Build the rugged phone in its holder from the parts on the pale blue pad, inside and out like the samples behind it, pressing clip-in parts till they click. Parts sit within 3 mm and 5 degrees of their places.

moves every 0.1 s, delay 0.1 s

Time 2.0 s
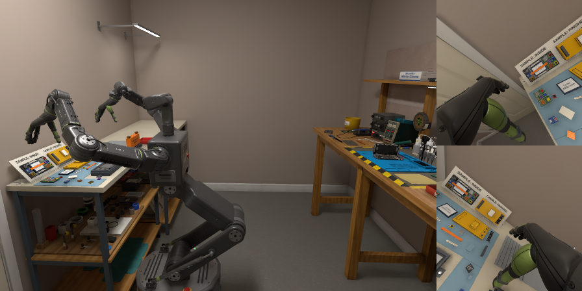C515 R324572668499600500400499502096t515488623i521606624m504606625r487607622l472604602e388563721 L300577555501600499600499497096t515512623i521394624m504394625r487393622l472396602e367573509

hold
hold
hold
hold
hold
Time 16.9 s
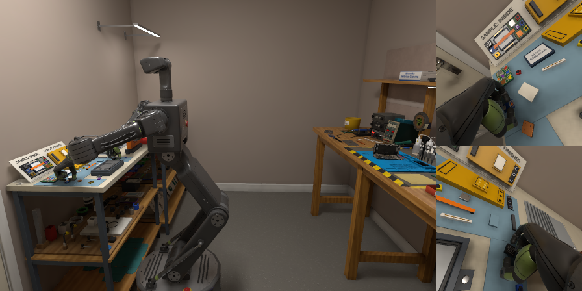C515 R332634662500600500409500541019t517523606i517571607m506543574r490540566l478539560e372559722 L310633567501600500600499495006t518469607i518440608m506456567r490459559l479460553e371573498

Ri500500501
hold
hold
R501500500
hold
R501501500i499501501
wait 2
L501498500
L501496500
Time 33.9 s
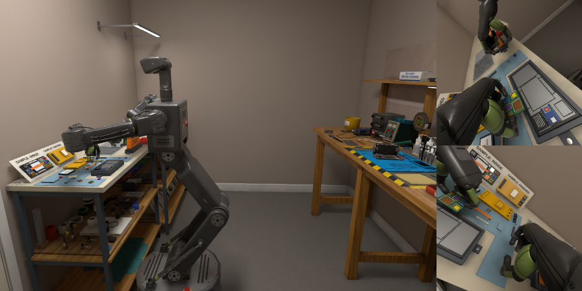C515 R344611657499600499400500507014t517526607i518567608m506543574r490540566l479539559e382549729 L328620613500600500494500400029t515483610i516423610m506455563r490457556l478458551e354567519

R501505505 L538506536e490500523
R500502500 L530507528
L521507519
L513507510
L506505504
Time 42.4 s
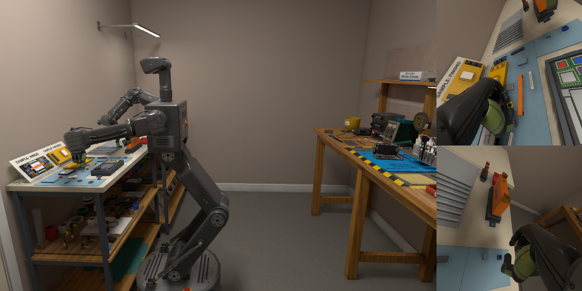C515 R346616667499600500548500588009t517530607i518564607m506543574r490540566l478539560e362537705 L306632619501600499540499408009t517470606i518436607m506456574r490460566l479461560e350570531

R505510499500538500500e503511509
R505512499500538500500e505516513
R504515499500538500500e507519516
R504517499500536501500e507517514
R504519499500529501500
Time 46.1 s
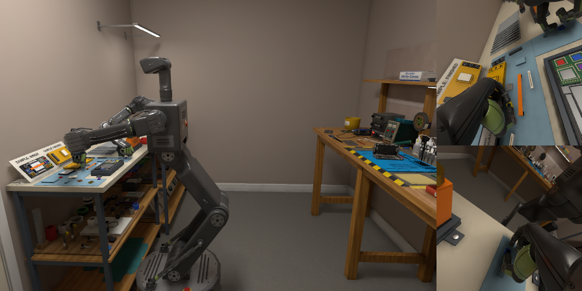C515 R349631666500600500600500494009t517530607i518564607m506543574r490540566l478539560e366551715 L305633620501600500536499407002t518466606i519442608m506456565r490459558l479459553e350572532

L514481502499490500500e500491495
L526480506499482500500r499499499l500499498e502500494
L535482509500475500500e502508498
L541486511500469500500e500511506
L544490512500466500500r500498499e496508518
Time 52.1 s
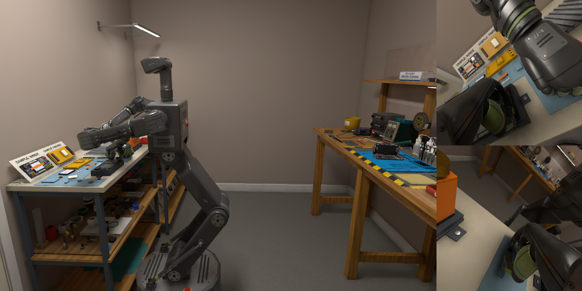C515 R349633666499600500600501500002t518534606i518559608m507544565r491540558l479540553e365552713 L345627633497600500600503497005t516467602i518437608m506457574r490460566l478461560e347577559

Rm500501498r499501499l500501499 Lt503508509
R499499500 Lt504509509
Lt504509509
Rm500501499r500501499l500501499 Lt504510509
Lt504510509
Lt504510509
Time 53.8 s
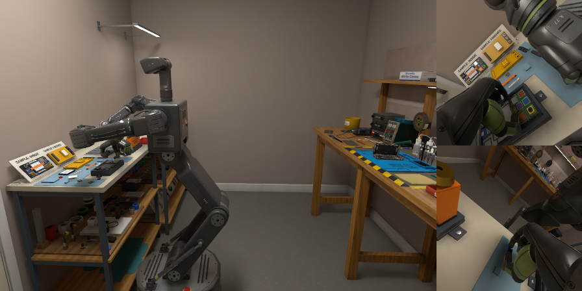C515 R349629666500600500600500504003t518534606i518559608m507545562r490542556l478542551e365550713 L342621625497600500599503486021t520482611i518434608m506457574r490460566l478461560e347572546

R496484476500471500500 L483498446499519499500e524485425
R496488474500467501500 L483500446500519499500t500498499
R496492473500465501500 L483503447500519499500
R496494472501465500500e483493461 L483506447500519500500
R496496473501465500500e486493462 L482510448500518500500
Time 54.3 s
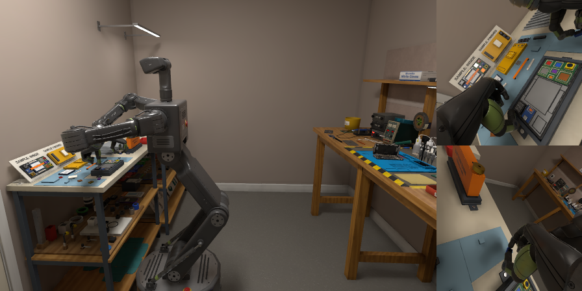C515 R346622653499600499584501555003t518534606i518559608m507545562r490542556l478542551e356545698 L332621596499600499588500453013t518473607i518434608m506457574r490460566l478461560e361564507

R496498473500465500500e489496465 L483514450500518499500
R496500474500465500500e491499466 L486517460500515499500
R496501474500466500500e493498469 L490517474500510500500
R496503478500471501500e495500473 L495515487499505501500
R498505484499478501500e497501481 L499510495499502501500
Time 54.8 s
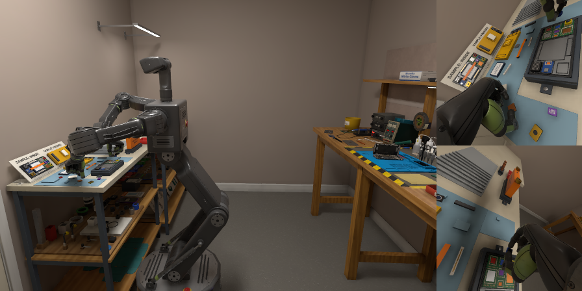C515 R344622636499600500527500596003t518534606i518559608m507545562r490542556l478542551e351543679 L324630571501600500571500429013t518473607i518434608m506457574r490460566l478461560e378562491

R499506491499485500500 L501505500
R500504496500492500500
R500503499500497500500 L501499502500500500500
R501501500
hold
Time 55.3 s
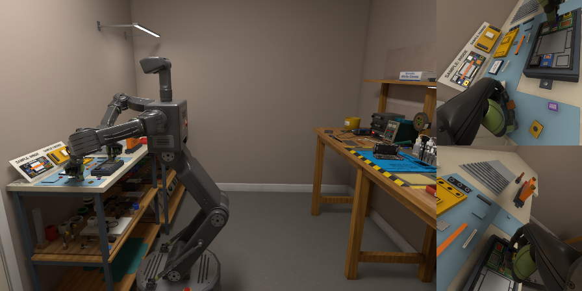C515 R343624632500600499507501600003t518534606i518559608m507545562r490542556l478542551e350544673 L323633571500600500570499428013t518473607i518434608m506457574r490460566l478461560e378563491

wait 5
R501499502 L501498502
R502499502 L501498503
R502499502
hold
hold
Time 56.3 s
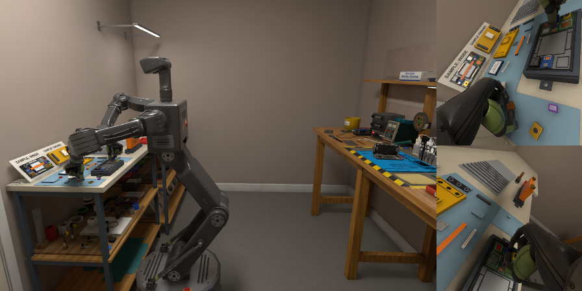C515 R343624633499600499507501600003t518534606i518559608m507545562r490542556l478542551e350544673 L323632571500600500570500428013t518473607i518434608m506457574r490460566l478461560e378563491

R501500501
R501501501
R501502501500499500500
R501502501
R501502501
R501502501t500504499i501495498r500501500
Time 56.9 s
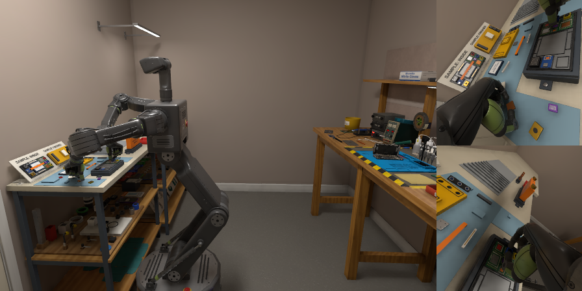C515 R343625633500600499507501600003t518534606i518559608m507545562r490542556l478542551e350544673 L323632571500600500570500428013t518473607i518434608m506457574r490460566l478461560e378563491

Rt500501499i500498499
Rt500499500i500501500r500499500
R501499501t500496501i499503500r500499500
hold
Rt500499500i500503500m500499503r500499502l500499501
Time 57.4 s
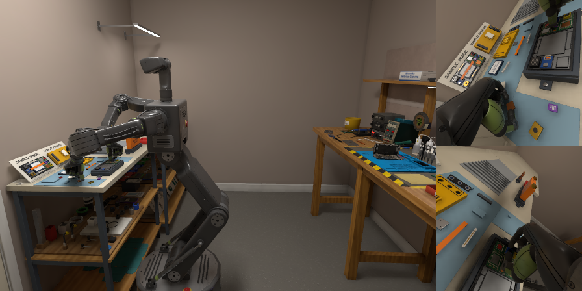C515 R343626633500600499506501600005t518533606i518559608m507545562r490542556l478542551e349545673 L323632571500600500570500428013t518473607i518434608m506457574r490460566l478461560e378563491

Ri500502500m500499506r500498503l501497503
R501498501r500499506l501498505
Rm500500506
R501498501m500500506r500500503
Rm500499505r500500502l500501503
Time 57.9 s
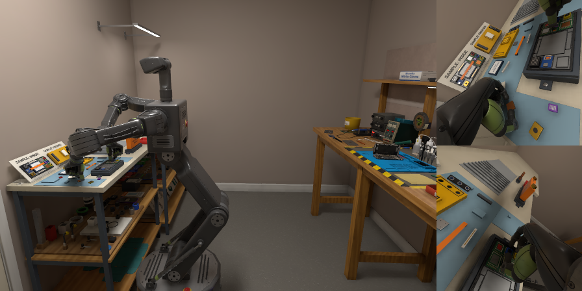C515 R343626633500600499507501600007t518531606i518563608m507544568r490540561l479539555e349544673 L323632571500600500570500428013t518473607i518434608m506457574r490460566l478461560e378563491

Rr500500502
Rm500500502r500500502
Rr500500502l500500501
Rr500500502
Rl500499501
R501496501 L501501500
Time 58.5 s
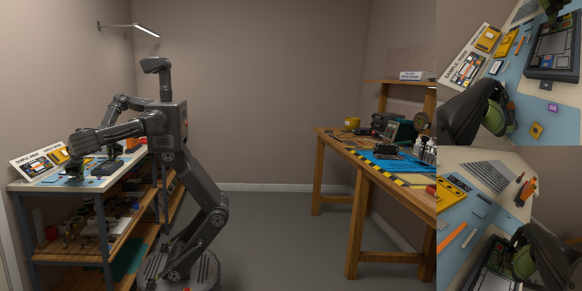C515 R343626633500600499507501600007t518531606i518563608m507544574r490540565l478540558e349544673 L323632571500600500570500428013t518473607i518434608m506457574r490460566l478461560e378563491

R501494502 L501503500
R501494509502500500500 L501504500
R502496515503500499500 L501503501t500496500i500505500
R501498512502500499500
R501501505 Lt500496500i500505500
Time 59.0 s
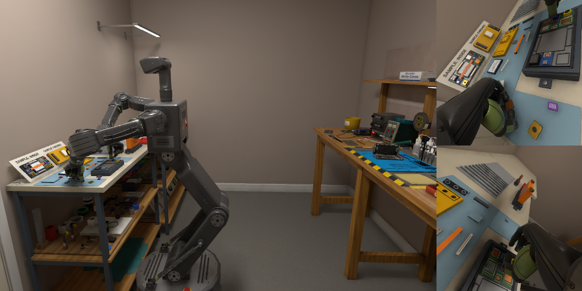C515 R343624636500600502507498600007t518531606i518563608m507544574r490540566l478539559e350543675 L323634571500600500570500428012t518472607i518434608m506457574r490460566l478461560e378564491

R501504501 Lt500497500i501505500
R501505499 Lt500501500i501503500
R501505500 Lt500500499i501502499
R501506500t500499501 Lt500497497i500504497m500500497r500500498l501500498
R501507500t500498502 Lt500494497i500505497r500500497
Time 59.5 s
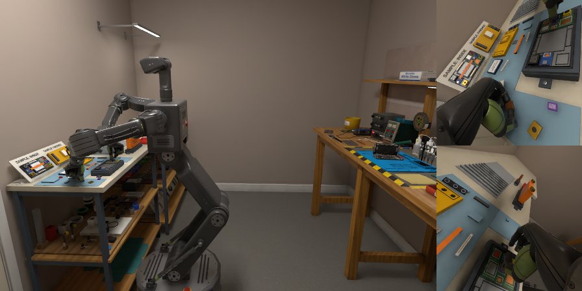C515 R343625637500600502507498600005t518533604i518563608m507544574r490540566l478539559e350544675 L323634571500600500570500428007t518470607i519440608m506457574r490460566l478461560e378564491

R501508501t500497503 Lm500500497l501499497
R502509501t500496504 Lt500494498i501508497m500500497r500500497l501500497
R502511501t501495505 Lt500494497m500500497r500500497
Rt501494506 Lm500500497l500500498
Rt501493507 Lm500500497r500500497l500500498
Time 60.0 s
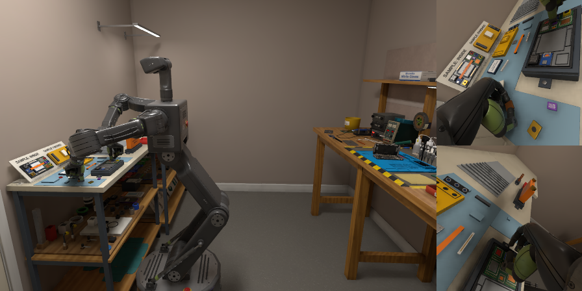C515 R343626636500600502507498600003t517535601i518563608m507544574r490540566l478539559e350545675 L324634571500600500570500428006t518469607i518439609m506456569r490460561l479461555e378564491

R502510503t501492508
Rt501491509 Lm500500497r500499497l500499498
Rt502490509
Rt502490509
Rt502489510 Lm500499498r499499498l500499498
Rt502489510
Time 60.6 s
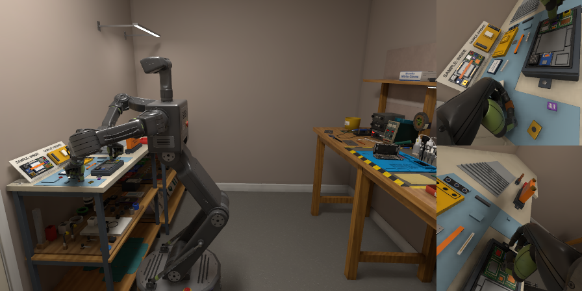C515 R343626636500600501507499600005t517534603i518563608m507544574r490540566l478539559e350545675 L324634571500600500570500428006t518469607i518439609m507456565r490459558l479460553e378564491

Rt503488510 L499500501
Lm500499499r500498499
Rt503487509
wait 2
R502507502t503487508
R502502503t503487508
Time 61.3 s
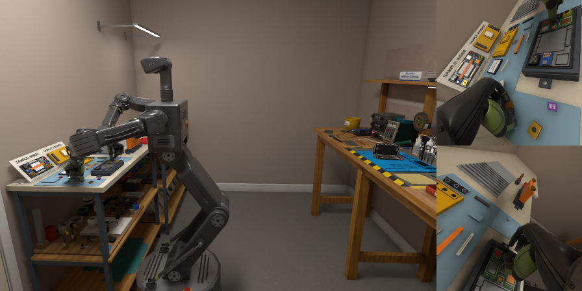C515 R343626637500600501507499600005t517533604i518563608m507544574r490540566l478539559e350544675 L323634571500600500570500428007t518469607i518439609m506455563r490457556l478459551e378564491

R502498502
R500495500t502485505i499504500
R495492499t501487503 L501497500
R487491498t500491501 L501493501
R474491496t498504497 L503487505500498500500
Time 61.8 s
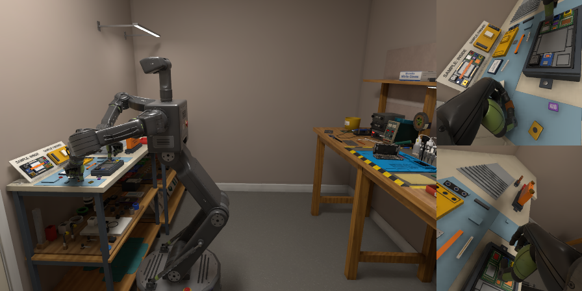C515 R341623637501600502507498600024t520517611i517566608m507544574r490540566l478539559e350543676 L323634571500600500570499428007t518469607i518439609m506455563r490457556l478459551e378564491

R461494495499501501500t498510496 L506481511500496500500
R453499494t498510496 L513478525500491500500
R450504494499500500500 L519478540500485500500e476500520
R450510494 L523483551499481500500e463503533
R453516495498500501500t500501499 L525487557499479500500e454507550
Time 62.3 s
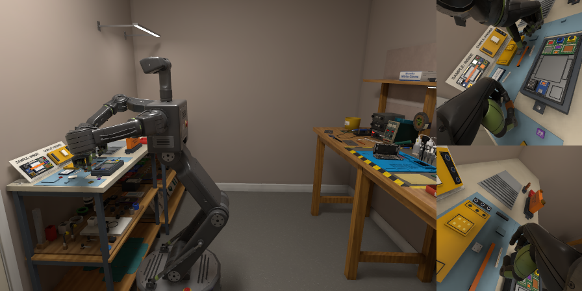C515 R318622633501600501507499600014t517526607i517567608m507544574r490540566l478539559e349545669 L329624584500600499581499442007t518469607i518439609m506455563r490457556l478459551e373563495

R467519496 L527492559500477500500e452509564
R482519498 L528496558500477500500
R493513499e500516494 L528499558500477500500
R499507500e500513500 L527503555500478500500
R501503501 L521506544499483500500
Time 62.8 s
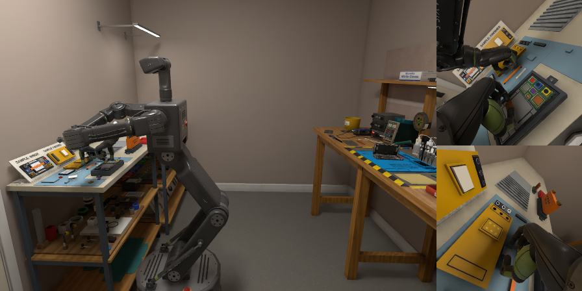C515 R304631631501600499508501600014t517527606i517567608m507544574r490540566l478539559e348555660 L343621615500600500598500480007t518469607i518439609m506455563r490457556l478459551e350568531

L515508530499489500500
L508507515500494501500
L504505505500497501500
L502503501500499500500
hold
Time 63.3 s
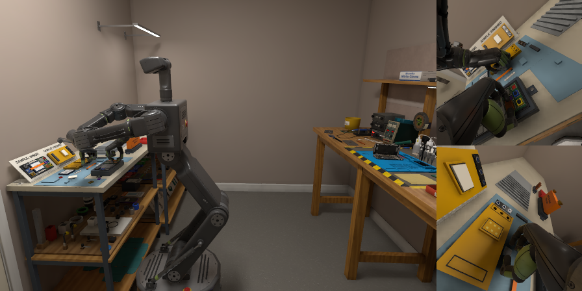C515 R304632631500600499508501600014t517527606i517567608m507544574r490540566l478539559e348557660 L348625626499600499600501495007t518469607i518439609m506455563r490457556l478459551e347574554

hold
hold
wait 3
R501499499 L501498498
hold
hold
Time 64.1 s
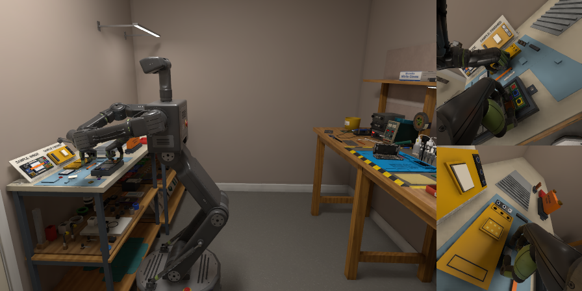C515 R304632631500600499508501600014t517527606i517567608m507544574r490540566l478539559e348557660 L348625626500600499600500495007t518469607i518439609m506455563r490457556l478459551e347575554

hold
L501501499
L501502498
L502502498i502508495
L502502500
L501502500
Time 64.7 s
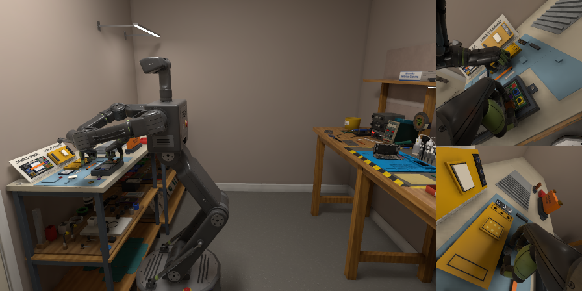C515 R304632631500600499508501600014t517527606i517567608m507544574r490540566l478539559e348557660 L348626626500600499600500495007t518469607i518439609m506455563r490457556l478459551e347575553

L501502500t500496498i501506497
L501500500t500499499i500502499
Lt500501500i499499500
Lt500504500i499497500
Lt500505501i500496500
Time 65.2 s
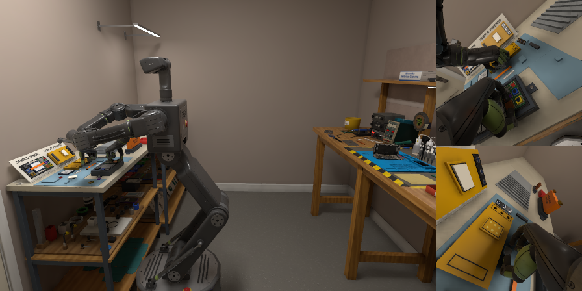C515 R304632631500600499508501600014t517527606i517567608m507544574r490540566l478539559e348557660 L348627626500600499600500495008t518469607i518439608m506455563r490457556l478459551e347576553

Lt500502500i500496500m500501503r500502502l500501501
Lm500502507r500501504l500501503
Lm500502507r500502507l501503504
Lm500501507l501501506
L501498500m500500505r500501503l500500504
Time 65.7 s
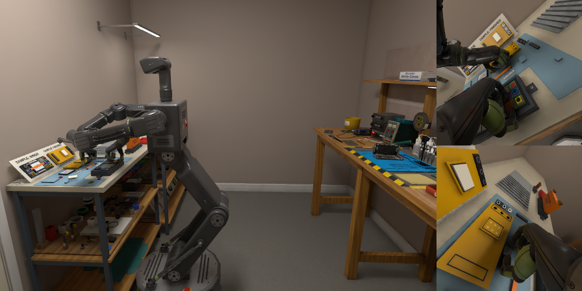C515 R304632631500600499508501600014t517527606i517567608m507544574r490540566l478539559e348557660 L348627626500600499600500495012t518473607i518434608m506457568r490458559l478460553e347576553

Lr500500502l500500502
L501498500m500499502r500500502l500500502
hold
Lm500500501r500500502
Ll501500501
hold
Lr500501501
R501499500500499500500
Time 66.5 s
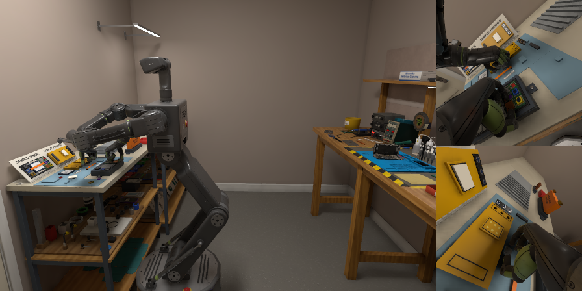C515 R304632631500600499508501600014t517527606i517567608m507544574r490540566l478539559e348557660 L348626626500600499600500495012t518472607i518434608m506457574r490459565l479461559e347576553

R500501499500497500500 L501497500
R498503499500495500500t500505500i501495500e500507499 L499496500
R499503499 L492495500501500502500
Ri501495500 L485496501501500503500
Rt500502500i500495500 L489499501
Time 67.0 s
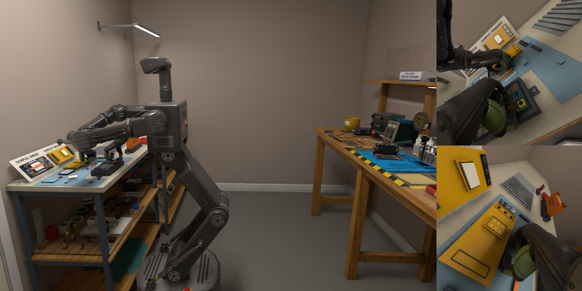C515 R304633630501600499503501600008t517531606i518563608m507544574r490540566l478539559e348559660 L346625626498600500600502495012t518472607i518434608m506457574r490460566l479461559e347575552

Rt500499500i500499500 L497502500
Rt500499499i500497498m500500499 L501504500500500501500e500499500
Rt500502498i501496497m500500497r500500497l501500498 L502505500
Rt500504498i501495497 L502505500
Rm500500497l501501497 L502507500
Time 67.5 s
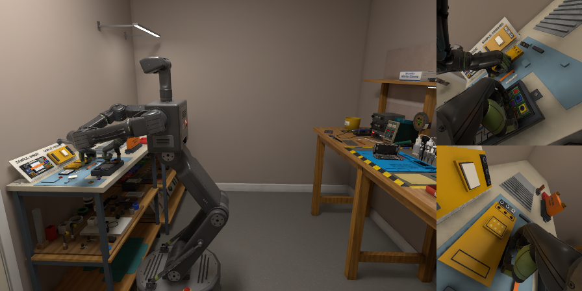C515 R304633630500600499503501600008t518530606i518561608m507544573r490540565l479539558e348558660 L344626626496600500600504495011t517472606i518434608m506457574r490460566l479461559e347574552

Rt500506497i501493497m500500497r500500497 L502508500t500500501
Rm500500497l500500498 L502509499
Rm500500497r500500497l500500498 L502511499t500501503
Rm500500497r500500497l500500498 L501512499t501502504
Lt501503505
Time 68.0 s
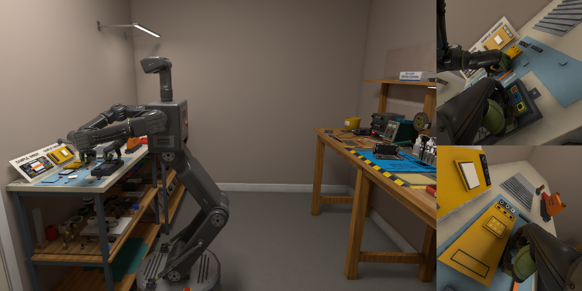C515 R304633630500600499503501600007t518531607i518562608m507544568r491540561l479540555e348559660 L344627626496600500600504495009t516469603i518434608m506457574r490460566l479461559e347575552

Rm500500497r500501497l500501498 Lt501504505
Lt502505506
Rm500500497l500501498
Rm500501498r499501499 Lt502506507i499501499
Lt502506508
Lt502507508
Rm500500499r500501499l500501499 Lt503507508
Lt503508508i500500501
R499500501 Lt503508508
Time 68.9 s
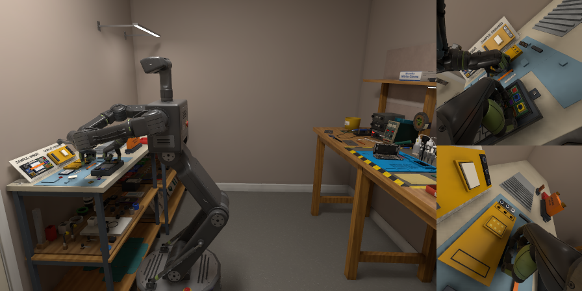C515 R304633630500600499503501600007t518531607i518562608m507545563r490542557l478541551e348559660 L344627626497600500600503495010t516470604i517434607m506457574r490460566l479461559e347575552

Lt503508508
Lt504508509
hold
Lt504509508
L501512499
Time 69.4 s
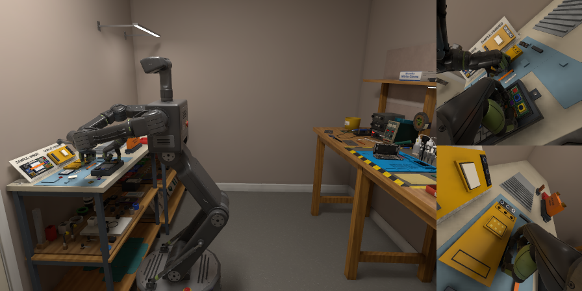C515 R304633630500600499503501600007t518531606i518562608m507545562r490542556l478542551e348559660 L344627626497600500600503495010t517471605i517434608m506457574r490460566l479461559e347575552

L500507499
L500502499
R501499501 L501498500
L502493499t502507504
L503487497t501505502
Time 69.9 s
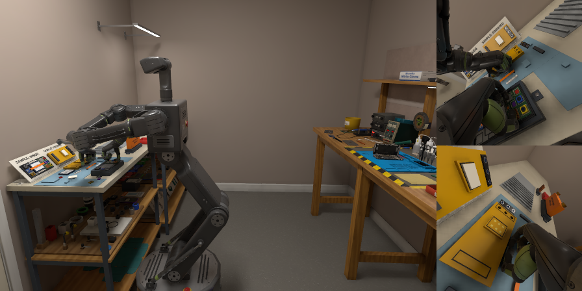C515 R303633630500600499503501600007t517531606i518562608m507545562r490542556l478542551e348559660 L343625626497600500600503495014t519474610i517434608m506457574r490460566l479461559e347574551

L501479488t499500499e498486488
L500474474500500500500t498494495e499482472
L498474461500500499500t498494495e503483457
L498479452t498495496e509487449
R501498499 L497485447500500499500e516490441
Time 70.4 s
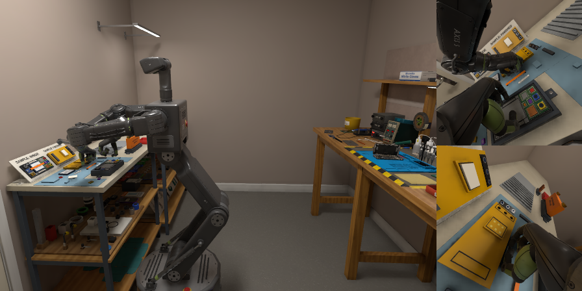C515 R303633631500600499503501600007t518531606i518562608m507545562r490542556l478542551e348559660 L343615615497600500600503495014t518474608i517434608m506457574r490460566l479461559e347567540

R501495500 L497490445e523490437
R503489500 L497493444499500499500
R507483500 L498495445
R518479499 L497499446499500499500
R535478496500501500500 L497503446
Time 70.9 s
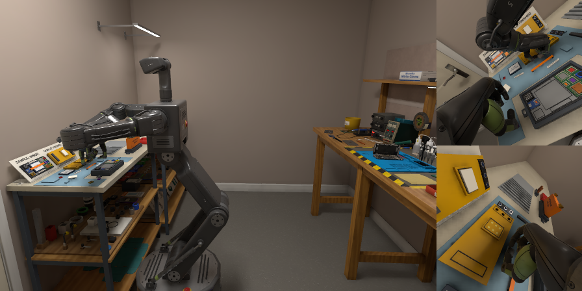C515 R304629630500600499503501600007t518531606i518562608m507545562r490542556l478542551e348556661 L341610585499600500600501495012t517472606i517434608m506457574r490460566l479461559e361563507

R550481493 L498505453
R559488492500502500500e502481510 L499506465e538497471
R555497494e502484503 L500507479
R542504497 L500506491
R526507498500501499500 L499504498500499499500
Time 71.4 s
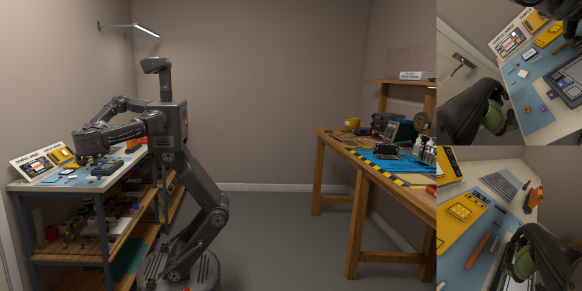C515 R330622627499600500504500600007t518531606i518562608m507545562r490542556l478542551e349546668 L340613563500600499600500495012t517472606i517434608m506457574r490460566l479461559e384562487

R513507499
R506505500
hold
hold
hold
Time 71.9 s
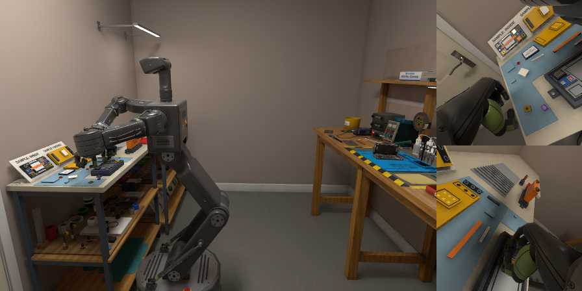C515 R337625626500600500505500600007t518531606i518562608m507545562r490542556l478542551e349547668 L339614562501600499600499496012t517472606i517434608m506457574r490460566l479461559e384562487

hold
hold
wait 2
L502499502
hold
L501499502
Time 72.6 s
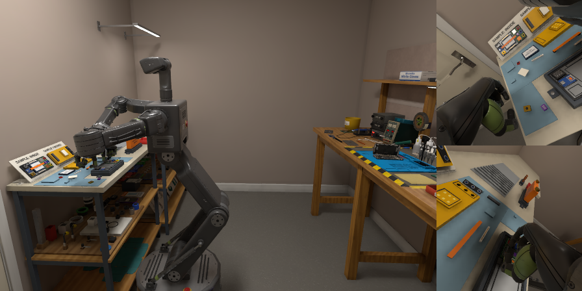C515 R337625626500600500505500600007t518531606i518562608m507545562r490542556l478542551e349547667 L339614562501600499600499496012t517472606i517434608m506457574r490460566l479461559e384562487

hold
hold
R501500501
R501501500
R501502500
R501502501
